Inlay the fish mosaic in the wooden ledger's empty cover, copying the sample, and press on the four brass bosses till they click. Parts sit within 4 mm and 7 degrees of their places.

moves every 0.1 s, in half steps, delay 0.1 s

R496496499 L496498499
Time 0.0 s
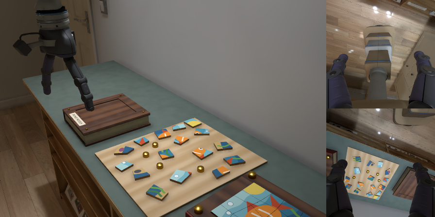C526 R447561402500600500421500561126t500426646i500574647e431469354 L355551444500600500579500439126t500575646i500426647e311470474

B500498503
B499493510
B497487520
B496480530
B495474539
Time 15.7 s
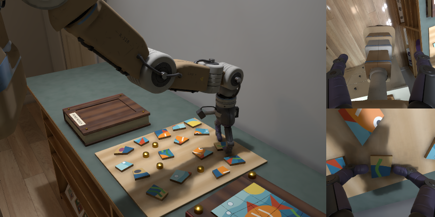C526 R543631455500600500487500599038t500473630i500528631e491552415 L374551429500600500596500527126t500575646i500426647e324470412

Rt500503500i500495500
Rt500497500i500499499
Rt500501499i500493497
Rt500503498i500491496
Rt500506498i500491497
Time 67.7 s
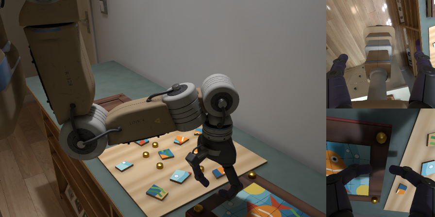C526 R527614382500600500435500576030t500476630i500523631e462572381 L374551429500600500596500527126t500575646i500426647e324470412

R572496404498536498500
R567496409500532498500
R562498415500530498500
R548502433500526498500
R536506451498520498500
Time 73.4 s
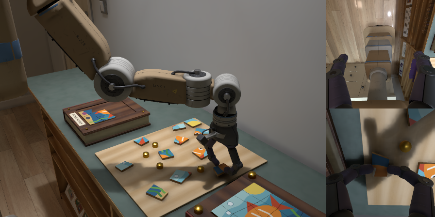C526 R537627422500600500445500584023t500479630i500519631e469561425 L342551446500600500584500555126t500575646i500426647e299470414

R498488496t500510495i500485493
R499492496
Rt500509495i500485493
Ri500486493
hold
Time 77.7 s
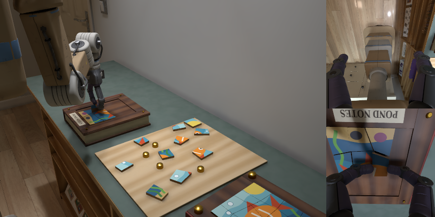C526 R436616504500600500447500585023t500480630i500519631e434571437 L342551446500600500584500555126t500575646i500426647e300470414

hold
hold
R502502500502502500500
R504506503
R504506501500502500500
R500506498
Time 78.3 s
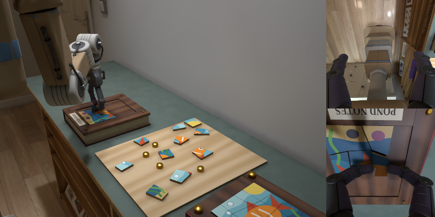C526 R437618505500600500448500585023t500480630i500519631e433571438 L342551446500600500584500555126t500575646i500426647e300470414

R499506496
R499506496
R499502496
R499500494
R499498492
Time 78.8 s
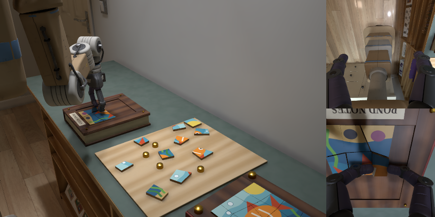C526 R437620505500600500448500585023t500480630i500519631e433571437 L342551446500600500584500555126t500575646i500426647e300470414

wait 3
Rt500504498i500494497
Rt500501500i500499500
Rt500498500i500502500
Rt500497500i500503500
Rt500498500
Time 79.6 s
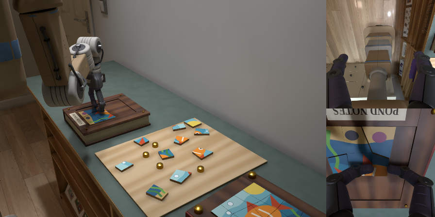C526 R437620504500600500448500585023t500479630i500519631e433571437 L342551446500600500584500555126t500575646i500426647e300470414

hold
R498494496t500501500
R498490496i500500499
R505486493500504500500
R517486488500512500500
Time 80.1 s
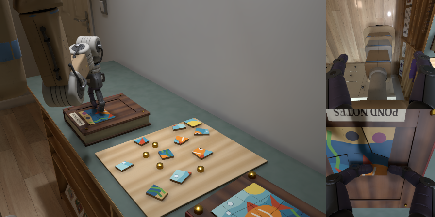C526 R437619504500600500448500586027t500478630i500522631e433571436 L342551446500600500584500555126t500575646i500426647e300470414

R531486478500524500500t500490500i500510500
R548488466500538500500
R560490452500548500500
R569494443500556500500
R573496438500560500500
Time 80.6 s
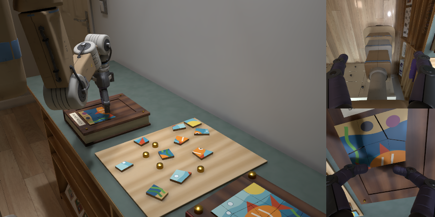C526 R449616495500600501479499598045t500469630i500531631e437572429 L342551446500600500584500555126t500575646i500426647e300470414

R572496434500560498500
R569498429498562498500
R567498425498562500500
R562498421500562500500
R557498422500560498500
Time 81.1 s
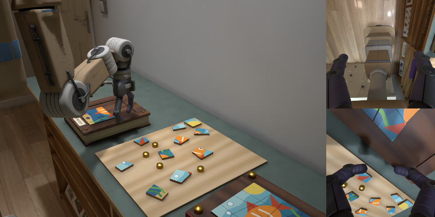C526 R467616478499600500532500595047t500468630i500531631e438572420 L342551446500600500584500555126t500575646i500426647e300470414

R554502418498562498500
R552506415498562498500
R547510413498562498500
R541512412500562498500
R537516409500560500500e490496481
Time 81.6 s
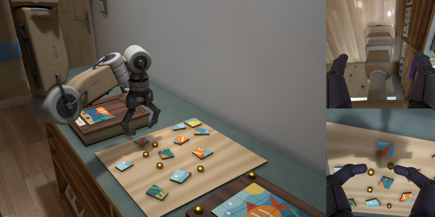C526 R481618456500600500579500561047t500468630i500531631e436571411 L342551446500600500584500555126t500575646i500426647e300470414

R531518409498560500500e492498487
R528516408498560498500
R524516406498560498500
R518516405498562500500
R514516405498560500500
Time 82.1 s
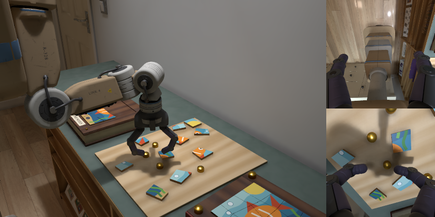C526 R491623428500600501600500501047t500468630i500531631e431571409 L342551446500600500584500555126t500575646i500426647e300470414

R510514406498558500500
R507508414498552500500
R505504429498544500500
R502502449498532500500
R500500466498522500500
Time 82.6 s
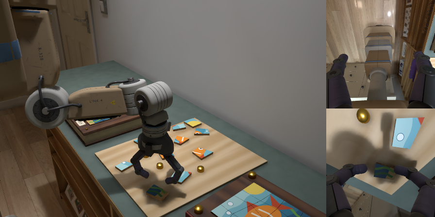C526 R493626408500600501590501456047t500468630i500531631e433571410 L342551446500600500584500555126t500575646i500426647e300470414

R499500478498512500500
R500498488
R501498496500502500500
R500498498
hold
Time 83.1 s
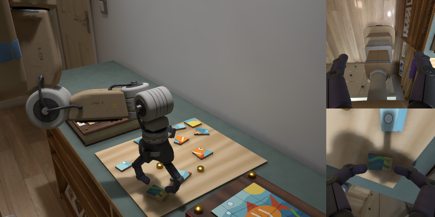C526 R493626402500600500584500445047t500468630i500531631e434571409 L342551446500600500584500555126t500575646i500426647e300470414

hold
R498506496500498498500
R497516494
R498516496
R498510498
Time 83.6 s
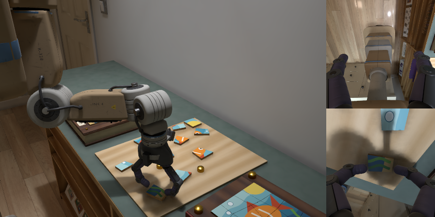C526 R493629402500600500584500446047t500468630i500531631e433571412 L342551446500600500584500555126t500575646i500426647e300470414

R500504498
R499504496
hold
hold
hold
Rt500504500i500495500
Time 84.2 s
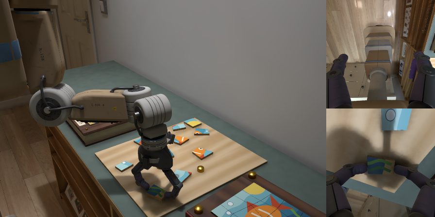C526 R493631402500600500584500446047t500468630i500531631e434572415 L342551446500600500584500555126t500575646i500426647e300470414

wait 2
R500498498t500504499i500497499
Rt500505498i500495498
Rt500505498i500494498
R500498498
R500494498
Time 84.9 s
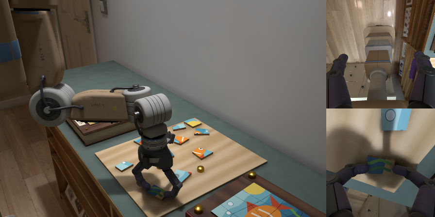C526 R493630402501600500584499446041t500471630i500529631e434572414 L342551446500600500584500555126t500575646i500426647e300470414

R500490498t500506498i500493498
R500484498i500492497
R499478496
R499476496t500507497i500490496
R498482498i500489496
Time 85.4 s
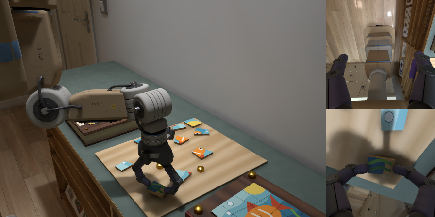C526 R493626402501600500584499446041t500471630i500529631e433571409 L342551446500600500584500555126t500575646i500426647e300470414

R500486498t500508497i500488495
R500490498
Rt500509497i500486495
hold
hold
R499498506500490500500i500486494
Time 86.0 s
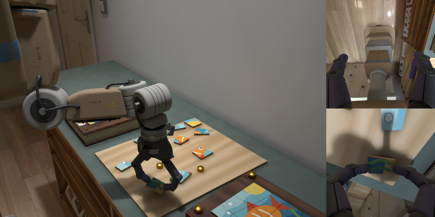C526 R493625402501600500584499446041t500471631i500529631e432570408 L342551446500600500584500555126t500575646i500426647e300470414

R500496518500480500500t500509496
R498496533500470500500
R497496543500460500500
R497494555500448500500
R496492561502442500500
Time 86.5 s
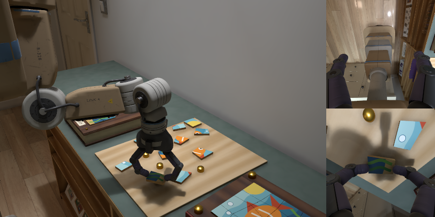C526 R492624413500600499597499477041t500471631i500529631e431570408 L342551446500600500584500555126t500575646i500426647e300470414

R494492561502440500500e500500500
R492490564500438500500e504498498
R490488560500440502500
R486488560502440502500
R486488560502440500500
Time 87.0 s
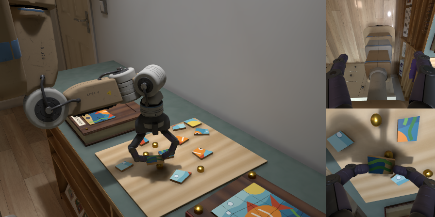C526 R490622429500600499596500529041t500471631i500529631e431570408 L342551446500600500584500555126t500575646i500426647e300470414

R484486561502440500500
R482486561502440500500
R481486559502440502500
R477486559502440502500
R475488558502440500500
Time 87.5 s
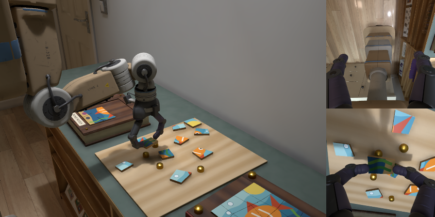C526 R485619446500600499564500577041t500471631i500529631e432570409 L342551446500600500584500555126t500575646i500426647e300470414

R473488556502440500500
R471488556502440502500
R467490555500440502500
R465490555500440500500
R464492553502440500500
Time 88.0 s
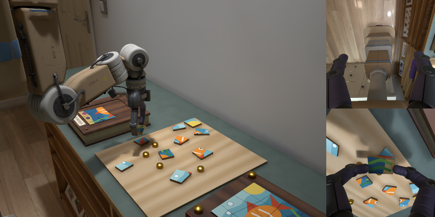C526 R477617462501600499511501599041t500471631i500529631e434571413 L342551446500600500584500555126t500575646i500426647e300470414

R460494551502440502500
R460496548500442502500
R458496548500438502500
R456496546502440502500
R455496544502442502500
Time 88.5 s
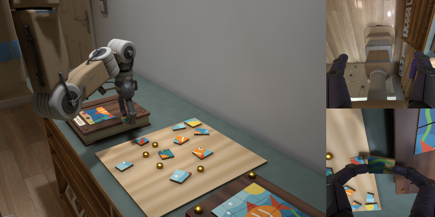C526 R466616477500600499453501589041t500471631i500529631e434572419 L342551446500600500584500555126t500575646i500426647e300470414

R453496542502440500500
R451498539500440500500
R449498539500442502500
R447496539500440502500
R446496535502440502500
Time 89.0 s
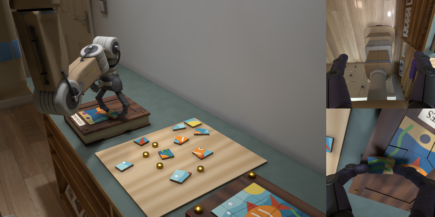C526 R453617489500600499413501549041t500471631i500529631e432572426 L342551446500600500584500555126t500575646i500426647e300470414

R444496533502438502500
R444496531502440500500
R443498529500442500500
R443496528500442502500
R443496526500440502500
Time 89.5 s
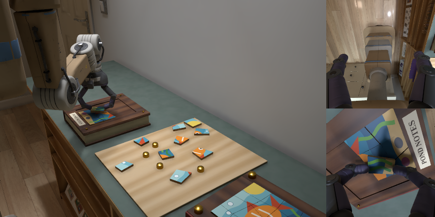C526 R437617499501600499400500492041t500471631i500529631e429572432 L342551446500600500584500555126t500575646i500426647e300470414

R447496523500446502500
R452496520502454502500
R463496513502464500500
R473496508500472500500
R482496504500482502500
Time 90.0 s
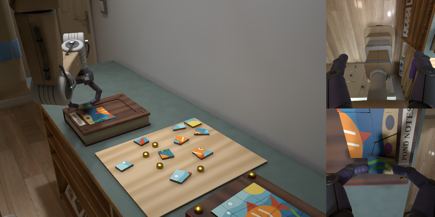C526 R424616505501600499415500448041t500471631i500529631e425571439 L342551446500600500584500555126t500575646i500426647e300470414

R490496501500492502500
R496498499
hold
R500496498502500500500
hold
